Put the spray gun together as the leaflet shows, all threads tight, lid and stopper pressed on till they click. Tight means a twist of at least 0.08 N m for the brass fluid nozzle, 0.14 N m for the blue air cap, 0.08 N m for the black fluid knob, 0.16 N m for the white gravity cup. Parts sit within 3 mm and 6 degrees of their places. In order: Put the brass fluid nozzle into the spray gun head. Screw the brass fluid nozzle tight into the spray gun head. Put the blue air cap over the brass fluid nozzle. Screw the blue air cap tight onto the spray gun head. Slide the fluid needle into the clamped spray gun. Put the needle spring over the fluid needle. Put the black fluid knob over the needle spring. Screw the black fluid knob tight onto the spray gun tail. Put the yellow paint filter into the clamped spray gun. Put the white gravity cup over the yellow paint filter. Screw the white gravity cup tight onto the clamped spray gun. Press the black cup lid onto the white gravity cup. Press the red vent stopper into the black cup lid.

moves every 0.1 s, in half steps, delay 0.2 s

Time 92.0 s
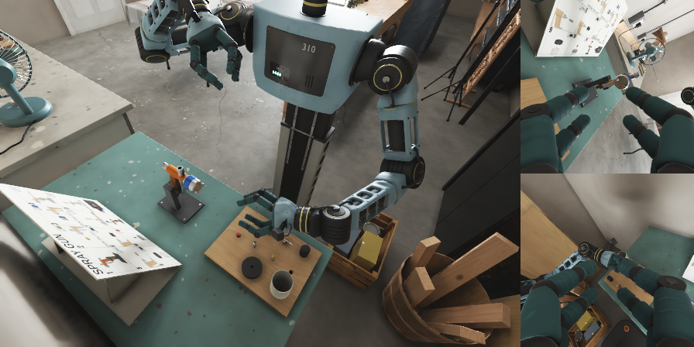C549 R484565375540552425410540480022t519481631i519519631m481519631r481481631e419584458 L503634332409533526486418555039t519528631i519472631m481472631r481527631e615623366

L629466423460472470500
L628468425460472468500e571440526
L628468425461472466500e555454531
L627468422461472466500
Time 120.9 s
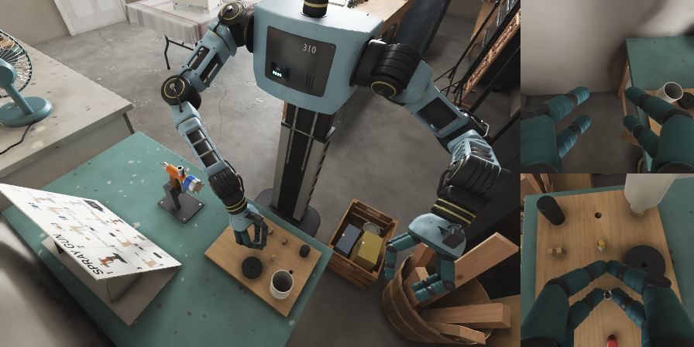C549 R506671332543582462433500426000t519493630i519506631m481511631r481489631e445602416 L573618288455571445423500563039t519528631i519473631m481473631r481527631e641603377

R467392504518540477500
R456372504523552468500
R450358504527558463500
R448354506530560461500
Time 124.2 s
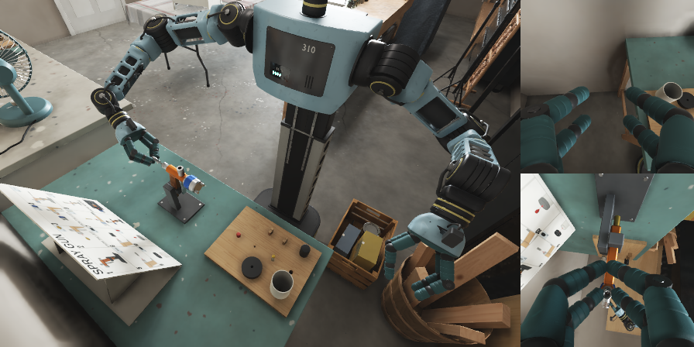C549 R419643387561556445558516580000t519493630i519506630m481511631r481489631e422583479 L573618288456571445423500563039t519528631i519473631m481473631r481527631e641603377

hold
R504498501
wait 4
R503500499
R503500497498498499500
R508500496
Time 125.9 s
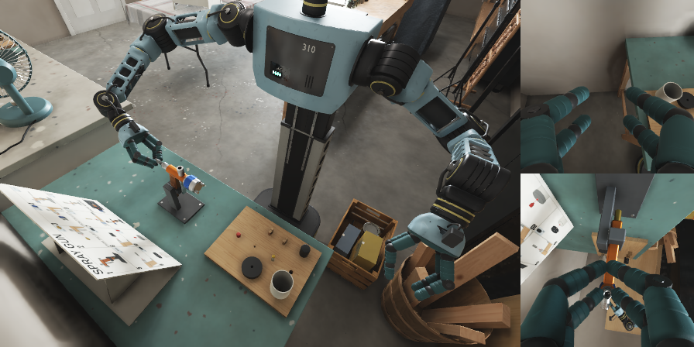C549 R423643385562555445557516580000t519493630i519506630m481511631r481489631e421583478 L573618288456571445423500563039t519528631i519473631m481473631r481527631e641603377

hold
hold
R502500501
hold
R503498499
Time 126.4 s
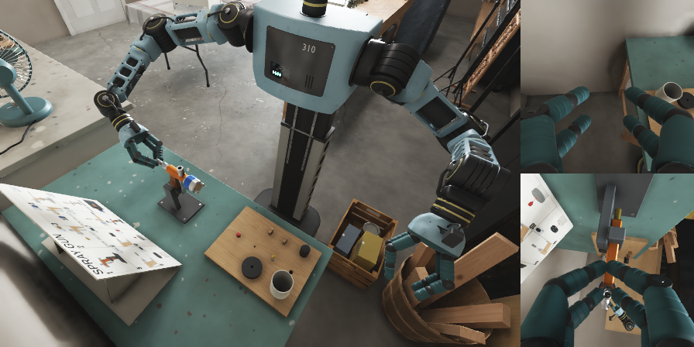C549 R423643385562556445557516580000t519493630i519506630m481511631r481489631e421583478 L573618288456571445423500563039t519528631i519473631m481473631r481527631e641603377

R504498499
R505498497
R505500497
R508500496
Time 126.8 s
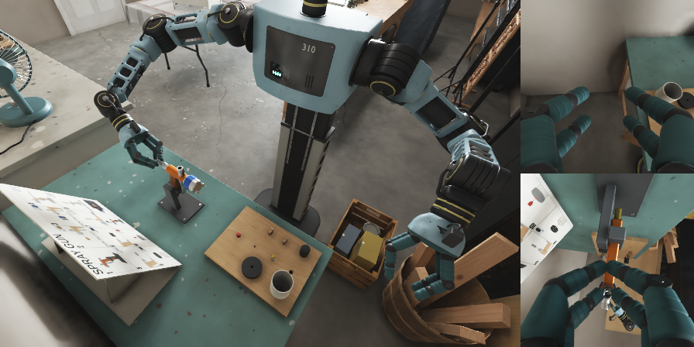C549 R423643384562556445557516580000t519493630i519506630m481511631r481489631e421583478 L573618288456571445423500563039t519528631i519473631m481473631r481527631e641603377

R509498497
R512498496
R512498496
R513498494
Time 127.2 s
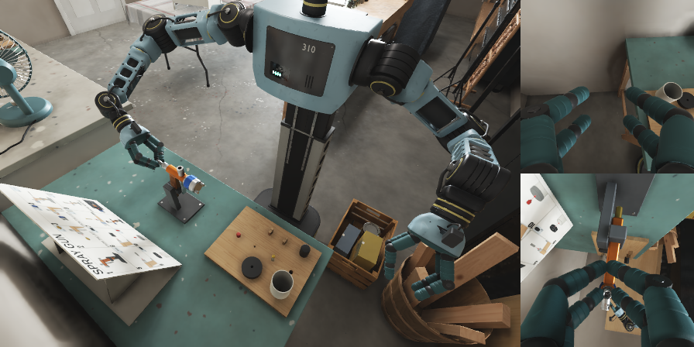C549 R425643383562556445557516580000t519493630i519506630m481511631r481489631e421583478 L573618288456571445423500563039t519528631i519473631m481473631r481527631e641603377

R511498493
R508500496
R504500499
hold
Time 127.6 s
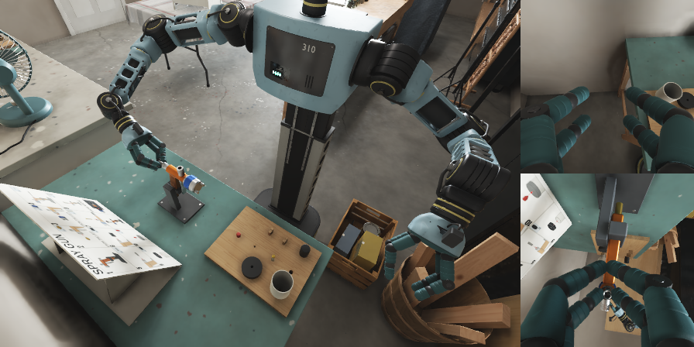C549 R426643382562556445557516580000t519493630i519506630m481511631r481489631e421584477 L573618288456571445423500563039t519528631i519473631m481473631r481527631e641603377

hold
Rm500494498r500506498
Rt500498500i500501499m500497498r500503498
Rt500493500i500508500m500503499r500497499
Rt500489501i500512501m500507500r500493500
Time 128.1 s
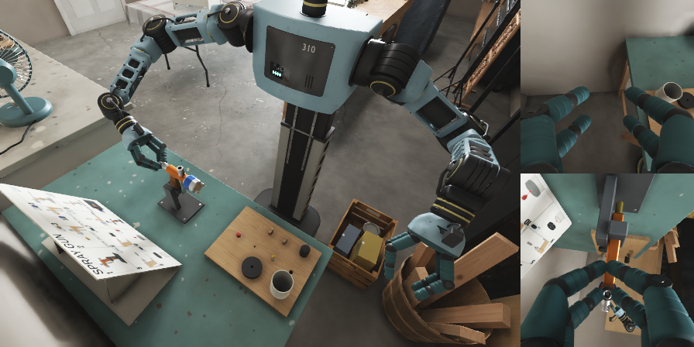C549 R426643382562555445557516580000t519492630i519506630m481512632r481489631e421584477 L573618288456571445423500563039t519528631i519473631m481473631r481527631e641603377

Ri500511501m500507500r500492500
hold
Rr500497500
Rt500499500
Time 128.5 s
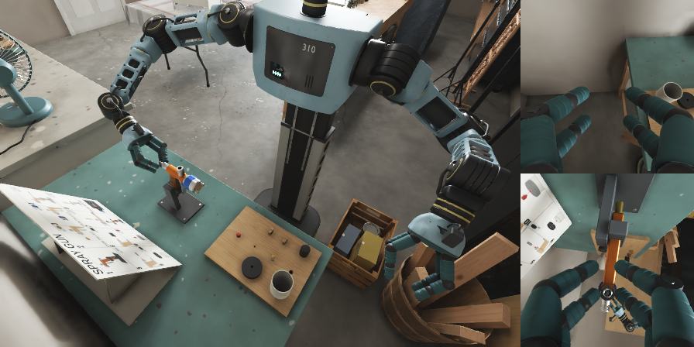C549 R427643382562555445557516580019t519482631i519518631m481518631r481482631e421584477 L573618288456571445423500563039t519528631i519473631m481473631r481527631e641603377

R499498504
R487492513
R477482520497500503500
R475454513486492516500
R485422495472482533500
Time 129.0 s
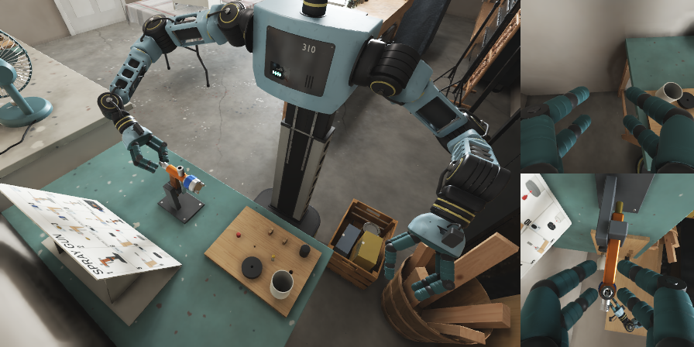C549 R425643383562556445557516580021t519481631i519519631m481519631r481481631e421583478 L573618288456571445423500563039t519528631i519473631m481473631r481527631e641603377

R503392472459472554500
R522380453452464568500
R549382441448458580500
R575398434448452586500
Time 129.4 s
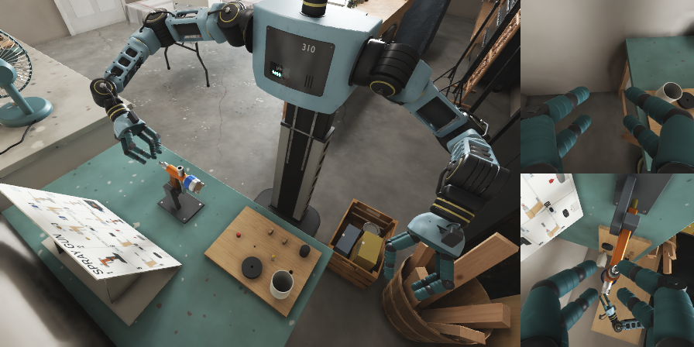C549 R423629381556559441541541581021t519481631i519519631m481519631r481481631e421577482 L573618288456571445422500563039t519528631i519473631m481473631r481527631e641603377

R602430433450450587500
R621458433454450586500
R635482437459452583500
R640494441465452581500e487520426
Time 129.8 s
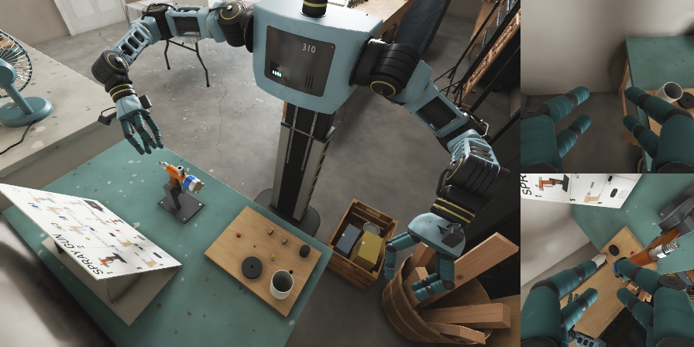C549 R436613369540566436488573568021t519481631i519519631m481519631r481481631e421576480 L573618288456571445422500563039t519528631i519473631m481473631r481527631e641603377

R642506446470450583500e488526403
R642520453473448588500e492528386
R640540465476446591500
R634556477480446590500
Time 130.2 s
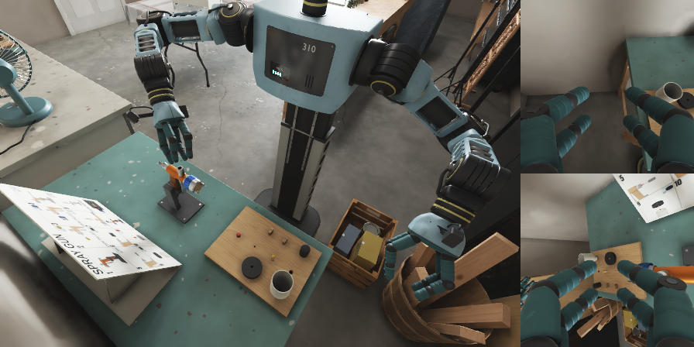C549 R463613358523570432429560537021t519481631i519519631m481519631r481481631e418580464 L573618288456571445422500563039t519528631i519473631m481473631r481527631e641602377

R618566493485452583500
R598568503489458572500
R570560511494468555500
R547546511497478539500
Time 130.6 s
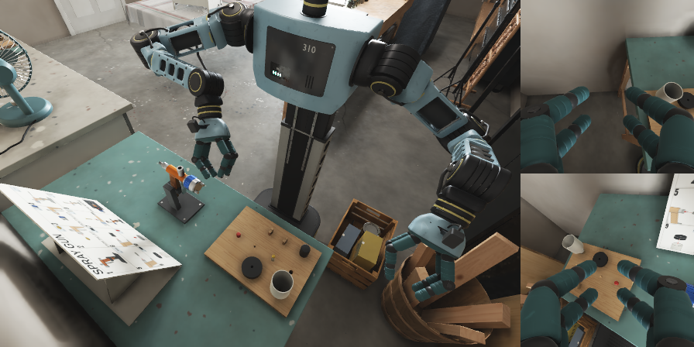C549 R482622354509571430403522510022t519481631i519519631m481519631r481481631e422587443 L573618288456571445422500563039t519528631i519473631m481473631r481527631e641603377

R525528508499488521500
R511514506499494508500
hold
R499500504
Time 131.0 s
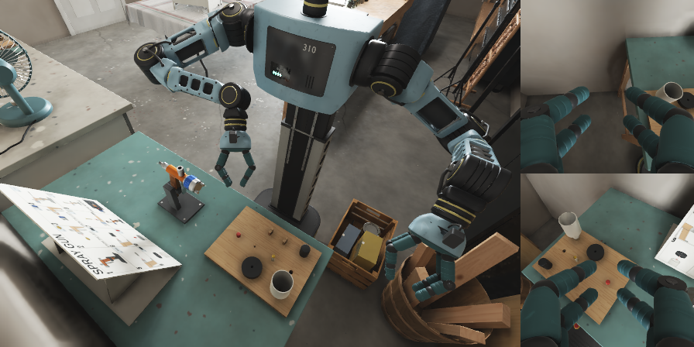C549 R490630355503571429400500497022t519481631i519519631m481519631r481481631e425591437 L573618288456571445422500563039t519528631i519473631m481473631r481527631e641603377

hold
hold
hold
R497500503
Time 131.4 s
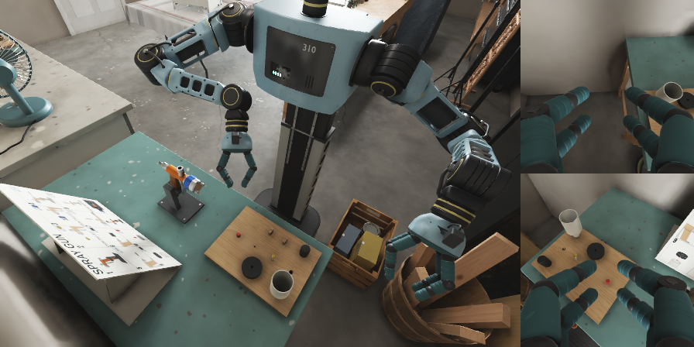C549 R490630355503571429400500496022t519481631i519519631m481519631r481481631e425591437 L573618288456571445423500563039t519528631i519473631m481473631r481527631e641603377

hold
hold
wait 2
B501501505
B505504520
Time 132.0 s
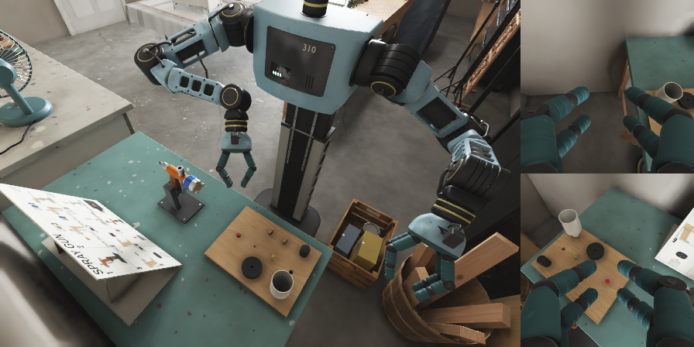C549 R490630355503571429400500496022t519481631i519519631m481519631r481481631e425590437 L573618288456571445423500563039t519528631i519473631m481473631r481527631e641603377

B510508537
B513510548
B513510547
B510508536
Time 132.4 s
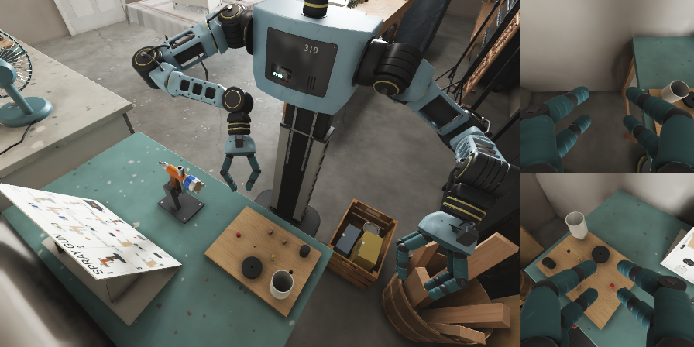C549 R497630349508570429401500488022t519481631i519519631m481519631r481481631e426590421 L585618288460571442418501557039t519528631i519473631m481473631r481527631e647603382

B505504518
hold
hold
hold
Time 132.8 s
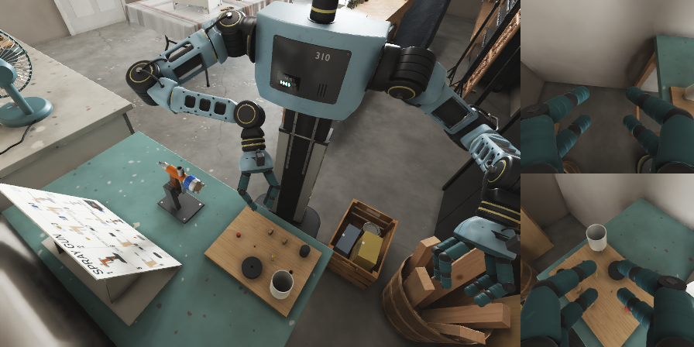C549 R506631339514571431402500480022t519481631i519519631m481519631r481481631e428590410 L600619286465571439413500550039t519528631i519473631m481473631r481527631e651603386

hold
hold
hold
hold
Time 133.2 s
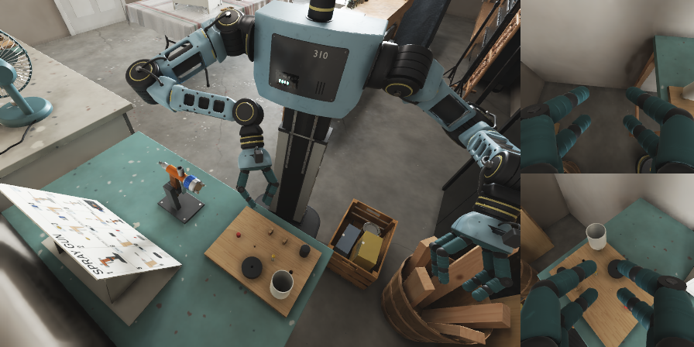C549 R505630340514571431402500480022t519481631i519519631m481519631r481481631e428590410 L598618287465571439413500550039t519528631i519473631m481473631r481527631e651603385

hold
hold
hold
hold
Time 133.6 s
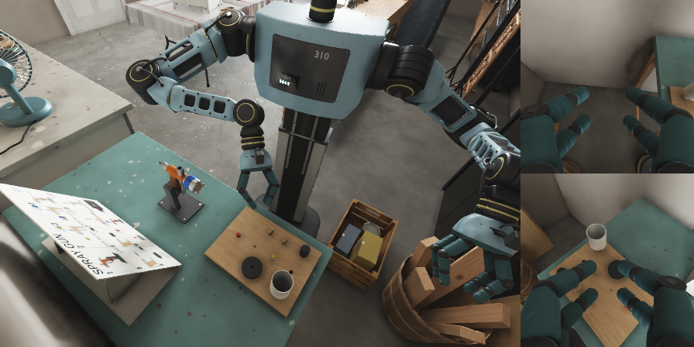C549 R506630340514571431402500480022t519481631i519519631m481519631r481481631e428590410 L599618287465571439413500550039t519528631i519473631m481473631r481527631e651603386

R508508501506498502500t500491500i500509500m500509500r500491500
R522520499513498506500
R538536494522494509500i500508500
R552548490532492513500
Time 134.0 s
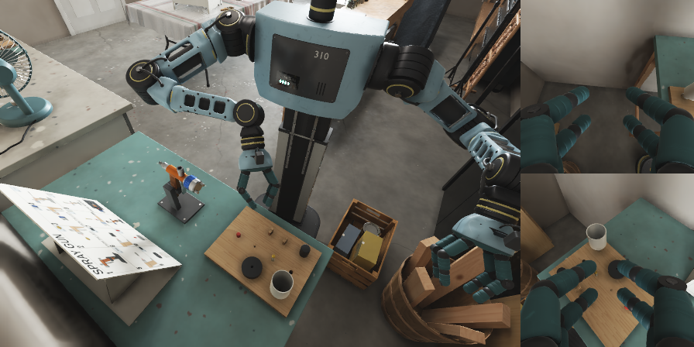C549 R506631340514572432402500479029t519477631i519522631m481523631r481477631e430591408 L599618287465571439413500550039t519528631i519473631m481473631r481527631e651603386

R566562486541490516500
R577570485547488518500
R583576484551486517500
R583578484552486515500
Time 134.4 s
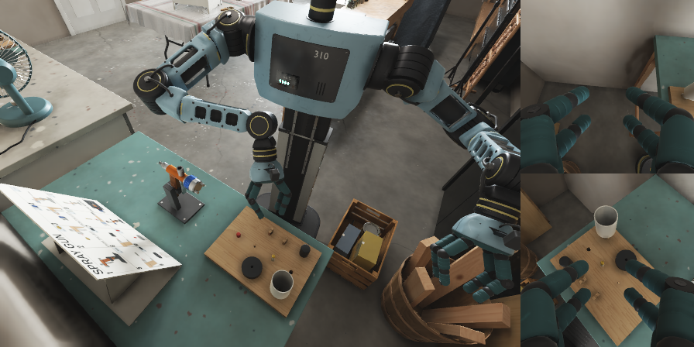C549 R516641338510585448403496475039t519472631i519528631m481528631r481472631e442592394 L599618287465571439413500550039t519528631i519473631m481473631r481527631e651603385

R583578484552486513500
R581576485551484513500
R574572487545486511500
R561566489535488508500
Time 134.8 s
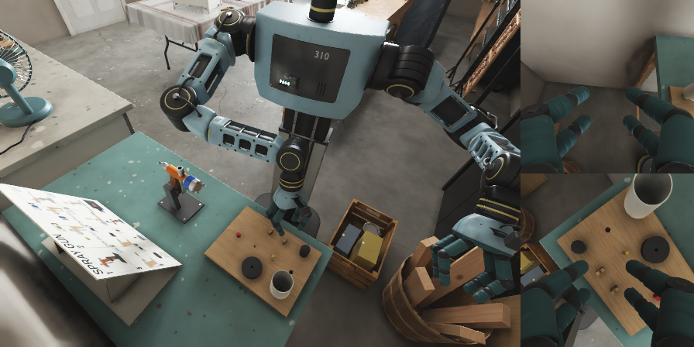C549 R530656335504598479406496465040t519472631i519528631m481528631r481472631e465595382 L599618287465571439413500550039t519528631i519473631m481473631r481527631e651603386

R537556496522494503500
R517544499
R504528501
hold
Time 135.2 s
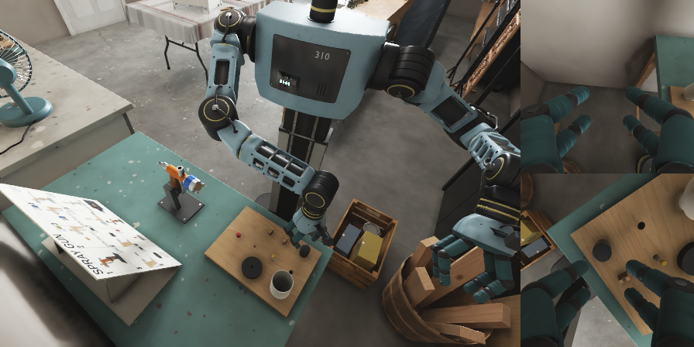C549 R540667333500600500409500459040t519472631i519528631m481528631r481472631e482597380 L599618287465571439413500550039t519528631i519473631m481473631r481527631e651603386

hold
hold
hold
R499512504500498500500
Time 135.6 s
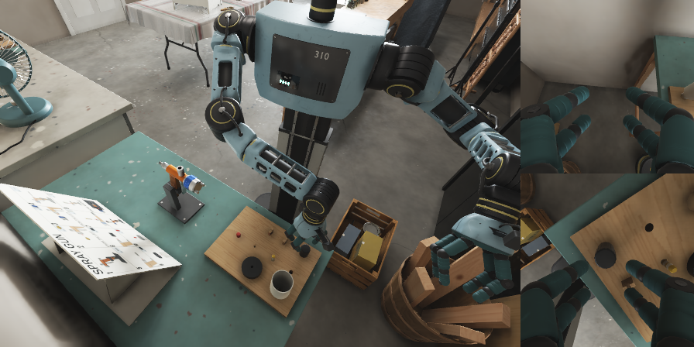C549 R540670333500600500409500459040t519472631i519528631m481528631r481472631e483598380 L599618287465571439413500550039t519528631i519473631m481473631r481527631e651603386

R501526504
R501534504
R501532504
R499530504
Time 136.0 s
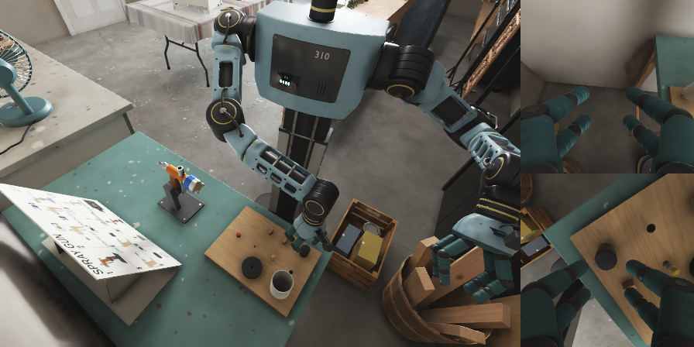C549 R541673333500600500409500458040t519472631i519528631m481528631r481472631e484599381 L599618287465571439413500550039t519528631i519473631m481473631r481527631e651603386

R499528504
R499518504
hold
hold
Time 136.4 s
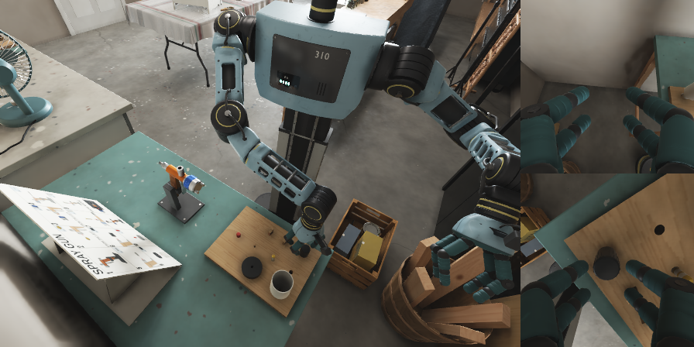C549 R541679333500600500409500458040t519472631i519528631m481528631r481472631e486601382 L599618287465571439413500550039t519528631i519473631m481473631r481527631e651603386

hold
Rt500506500i500494500m500494500r500506500
Rt500512500i500488500m500488500r500512500
Rt500512500i500488500m500488500r500512500
Rt500502499i500497499m500497499r500503499
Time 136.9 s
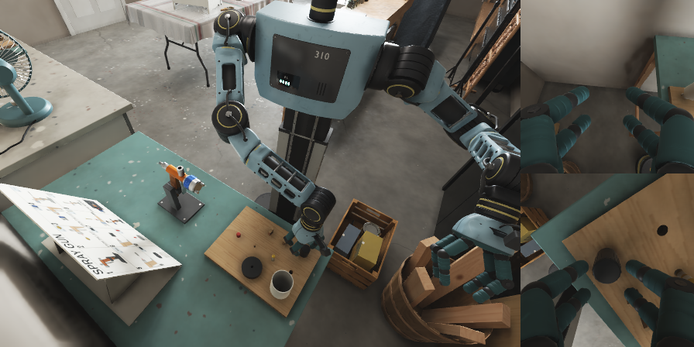C549 R541679333500600500409500458035t519475631i519526631m481526631r481474631e486601382 L599618287465571439413500550039t519528631i519473631m481473631r481527631e651603386

Rt500504498i500492497m500493497r500507497
Rt500509496i500484494m500487495r500513495
R499496502t500513495i500481492m500483493r500517493
R499482502i500482493r500512495
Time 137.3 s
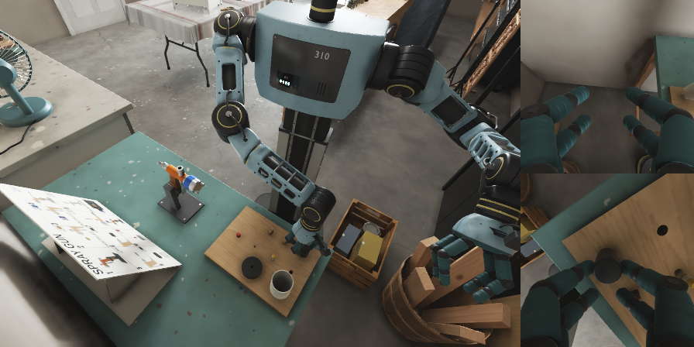C549 R541679333500600500409500458023t519481631i519520631m481514629r481486629e486601382 L599618287465571439413500550039t519528631i519473631m481473631r481527631e651603386

R499464502t500514496i500480493m500492497r500508497
R493446502497506497500t500513496
R487432502496514494500
R472416503492532487500i500479492
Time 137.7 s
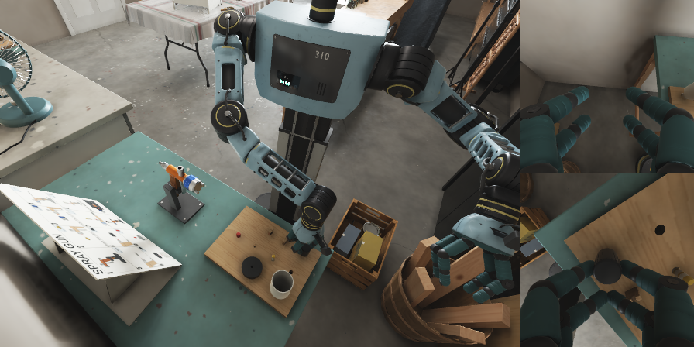C549 R541675333500600500409500458021t519482630i519519631m481506626r481494626e483600381 L599618287465571439413500550039t519528631i519473631m481473631r481527631e651603386

R459398503490546480500e404486508
R448380504488560473500
R442368504490566467500
R437362504493570464500
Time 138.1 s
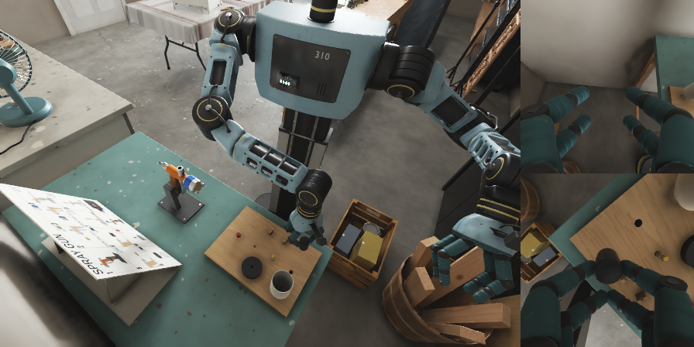C549 R535657333510599492402509481021t519482630i519520631m481506627r481494627e467597382 L599618287465571439413500550039t519528631i519473631m481473631r481527631e651603386

R437360504496572461500
R432362507499572458500
R425370511503572453500
R407384520507574448500
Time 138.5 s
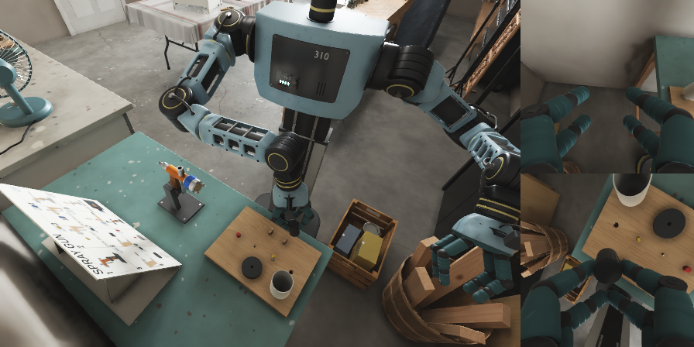C549 R526636333525595481406528517021t519482630i519520631m481506627r481494627e449594389 L599618287465571439413500550039t519528631i519473631m481473631r481527631e651603386

R391404531508574444500
R373432544513572441500
R364456554516568440500
R360480561520562439500
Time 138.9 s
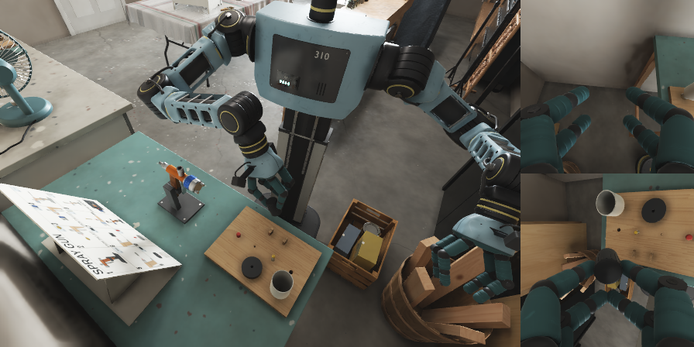C549 R510616336543584469435553554021t519482630i519520631m481506627r481494627e432595407 L599618287465571439413500550039t519528631i519473631m481473631r481527631e651603386

R358494564520556441500
R358500564522550440500
R356502564525548439500
R356502564527544437500
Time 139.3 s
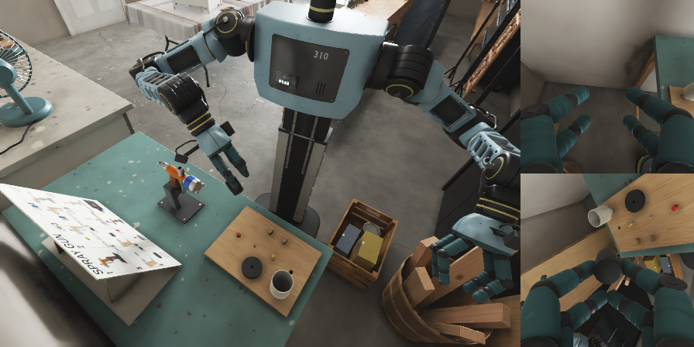C549 R483612348560568457487561578021t519482630i519520631m481506627r481494627e420592440 L599618287465571439413500550039t519528631i519473631m481473631r481527631e651603386

R356504564530542436500
R357502562530540436500
R355502561530536434500
R355506561531534432500
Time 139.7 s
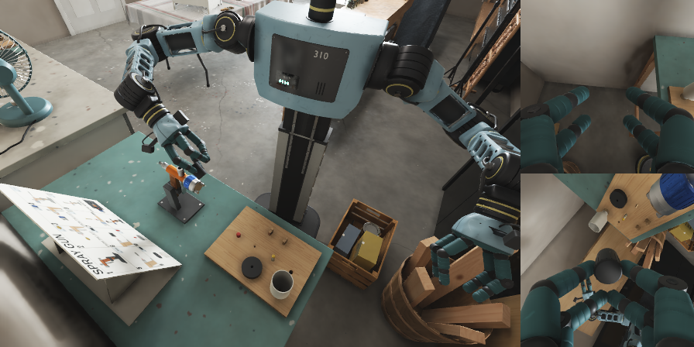C549 R459612359571551451529543586021t519482630i519520631m481506627r481494627e419576462 L598618287465571439413500550039t519528631i519473631m481473631r481527631e651603385

R358514564534530429500
R371536571537526426500
R384560577538522424500
R406584580537518426500
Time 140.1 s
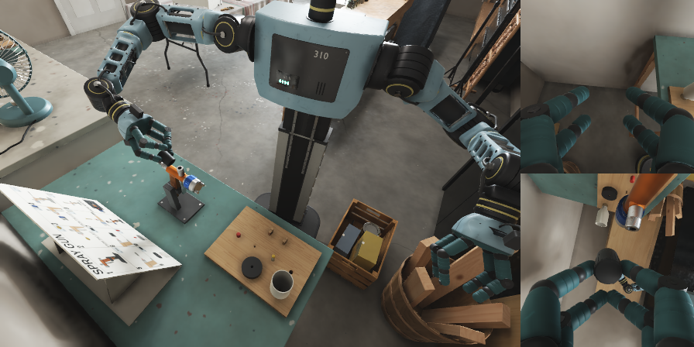C549 R437613368577533446553513584021t519482630i519520631m481506627r481494627e420570465 L599618287465571439413500550039t519528631i519473631m481473631r481527631e651603385

R425600578536512430500
R448598567534508437500
R468586551528504448500
R496558524520502466500
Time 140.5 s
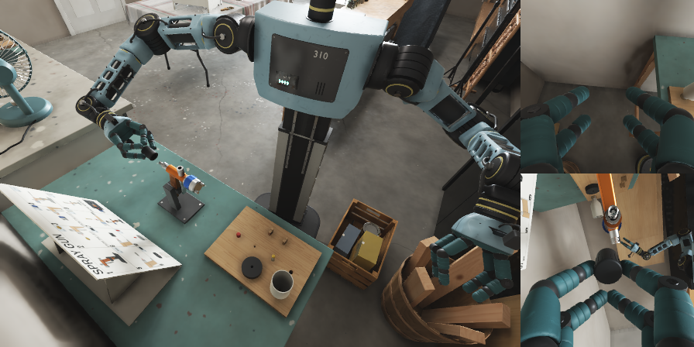C549 R421627381581510442558470576021t519482630i519520631m481506627r481494627e421587462 L598618287465571439413500550039t519528631i519473631m481473631r481527631e651603385

R517532499510500482500
R522512492
hold
hold
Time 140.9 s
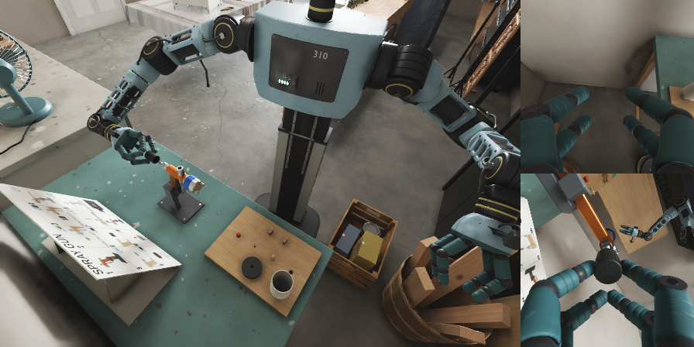C549 R420636384581500442551451571021t519482630i519520631m481506627r481494627e423594459 L598618287465571439413500550039t519528631i519473631m481473631r481527631e651603385

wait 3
R502500501
R504500501
hold
hold
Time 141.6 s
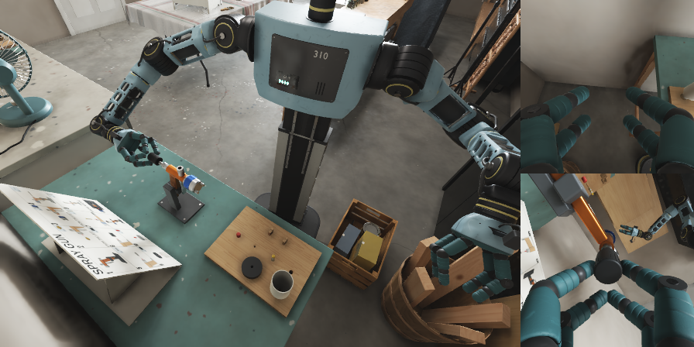C549 R420636384581500442551451571021t519482630i519520631m481506627r481494627e423594459 L598618287465571439413500550039t519528631i519473631m481473631r481527631e651603385

hold
R501500498497498497500
R503500497496496494500
R506500494
R511500493
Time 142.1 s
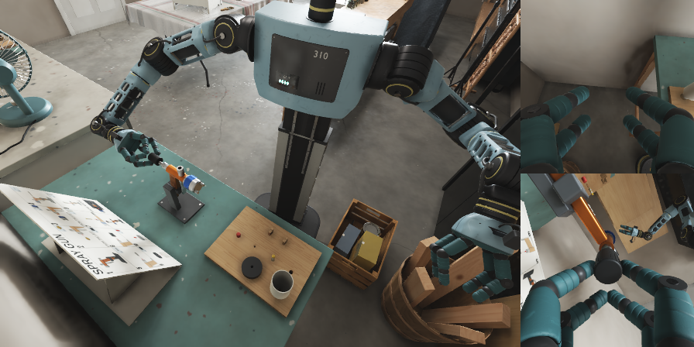C549 R421637384582499442550451572021t519482630i519520631m481506627r481494627e424596458 L598618287465571439413500550039t519528631i519473631m481473631r481527631e651603385

R513500492
R515498492
R515498492
R513498494t500511496i500478491
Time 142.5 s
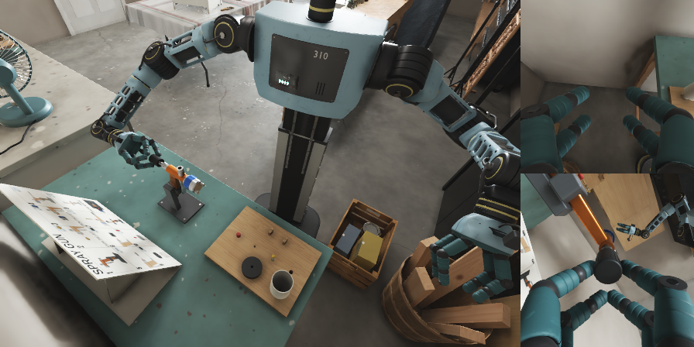C549 R423637382582497443548451573021t519482630i519520631m481506627r481494627e424597457 L598618287465571439413500550039t519528631i519473631m481473631r481527631e651603385

R509500497
hold
hold
hold
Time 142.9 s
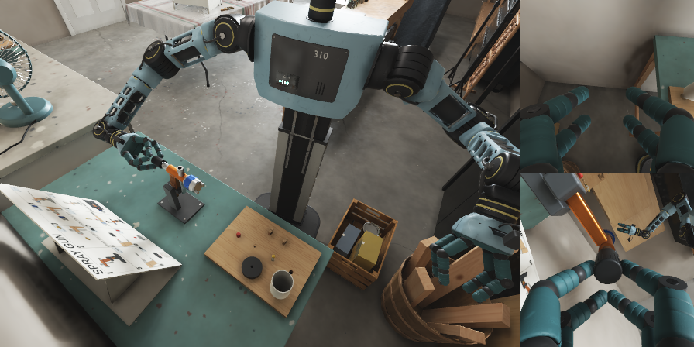C549 R424637381582497443548451573021t519482630i519519631m481506627r481494627e424596458 L598618287465571439413500550039t519528631i519473631m481473631r481527631e651603385

hold
R502498501
hold
R503498499
R504498499
R505498497
R507500498
R507500498
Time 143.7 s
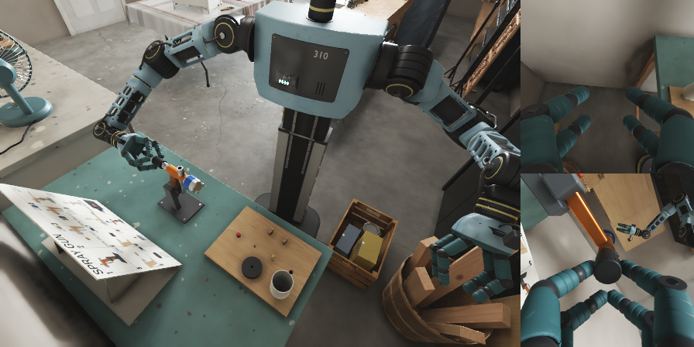C549 R425637380582497443548451573021t519482630i519519631m481506627r481494627e424596458 L598618287465571439413500550039t519528631i519473631m481473631r481527631e651603385

R508500496
R508498496
R509498497
R507498498
